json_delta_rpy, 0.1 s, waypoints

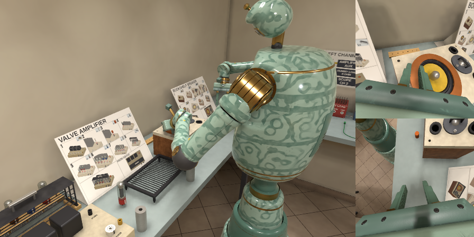R 397 -395 207, -10 33 -94, 96 29 0, 41. L 528 -9 161, 71 -41 -57, -50 -87 0, 19. Base. Camera -174 968 735, 50 -77 -40, -84 -55 0

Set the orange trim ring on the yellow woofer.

{"right": {"position": {"x": -0.1, "y": 0.1, "z": 0.1}, "rotation": {"roll": 0.0, "pitch": -0.1, "yaw": -0.4}}, "left": {"position": {"x": 0.0, "y": 0.3, "z": 0.2}, "rotation": {"roll": -0.1, "pitch": -0.5, "yaw": -0.1}, "grip": 0.29}, "base": {"forward": 0.0, "left": 0.5, "turn_left": 0.0}}
